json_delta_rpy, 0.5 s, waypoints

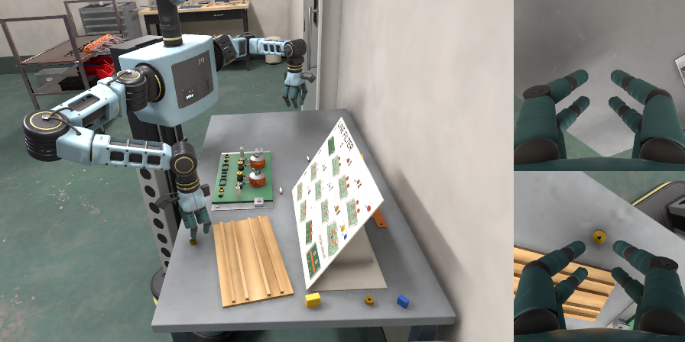R 323 -338 57, 0 0 -100, -85 53 0, 30, tips 19 -23 131, 19 23 131, -19 23 131, -19 -23 131. L 299 402 149, 0 0 -100, -16 -99 0, 25, tips 19 20 131, 19 -20 131, -19 -20 131, -19 20 131. Base. Camera 882 -922 713, -44 73 -53, 87 48 -6

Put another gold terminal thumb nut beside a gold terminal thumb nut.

{"right": {"position": {"x": 0.9, "y": 1.5, "z": -40.7}, "rotation": {"roll": 0.1, "pitch": 0.0, "yaw": 0.0}, "thumb": {"thumb_x": 0.0, "thumb_y": -0.1, "thumb_z": 0.0}, "index": {"index_x": 0.0, "index_y": 0.1, "index_z": -0.1}, "middle": {"middle_x": 0.0, "middle_y": 0.1, "middle_z": -0.1}, "ring": {"ring_x": 0.0, "ring_y": 0.3, "ring_z": -0.1}}, "left": {"position": {"x": 0.4, "y": -0.1, "z": -0.1}, "index": {"index_x": 0.0, "index_y": 0.2, "index_z": 0.0}, "middle": {"middle_x": 0.0, "middle_y": 0.3, "middle_z": -0.8}, "ring": {"ring_x": 0.0, "ring_y": -0.2, "ring_z": -0.1}}, "base": {"forward": 0.2, "left": 0.0, "turn_left": 0.0}}
